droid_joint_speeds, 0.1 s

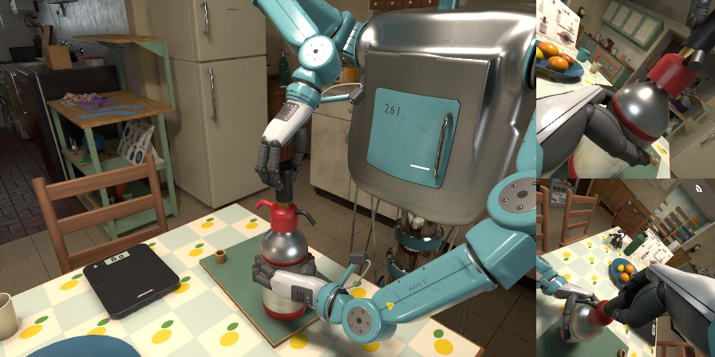R joints 129 14 -125 118 67 -58 109, 449 -32 321, 1 1 -100, 100 8 1, 22, tips 14 28 124, 23 66 125, 5 65 124. L joints 62 18 -113 54 29 47 119, 447 -39 133, -48 -86 -17, -87 49 0, 88, tips 15 6 124, 21 -98 125, 4 -96 127. Torso joints 365. Base. Camera 814 421 594, -53 -73 -42, -80 59 -2

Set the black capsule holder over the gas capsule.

[-0.38, -0.59, 0.42, -0.80, 0.90, -1.41, 1.39, 0.92, 0.000, 0.000, 0.000, 0.000, 0.000, 0.000, 0.000, 0.000, 0.000, 0.00, 0.02, 0.00, 0.02, 0.00, 0.00, -0.01, 0.23, 0.000, 0.000, 0.000, 0.000, 0.000, 0.000, 0.000, 0.000, 0.000, 0.000, 0.000, 0.000, 0.00]
